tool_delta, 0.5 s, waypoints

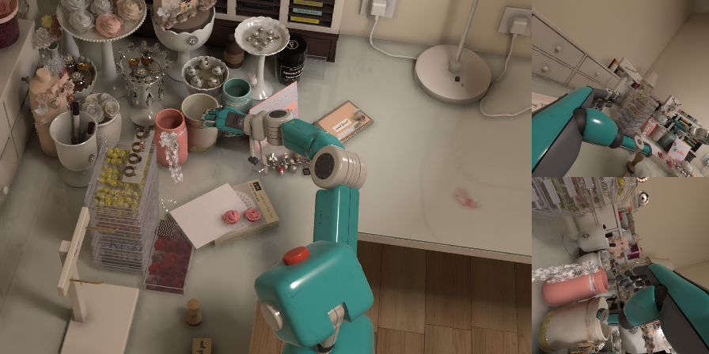R -31 1438 1224, -45 79 42, -86 -50 2, 42, tips 10 5 82, 13 57 83, 3 57 83, -8 58 81, -18 59 72. L -97 1424 631, 30 -16 94, 95 17 -28, 63, tips 10 8 81, 14 -69 82, 3 -70 83, -8 -70 80, -19 -69 68. Camera 1603, 4 79 61, 100 -6 0

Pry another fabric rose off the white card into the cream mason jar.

R564465481497517434501t500500500i500500500m500500500r500500500l500500500 L500500500500500500500
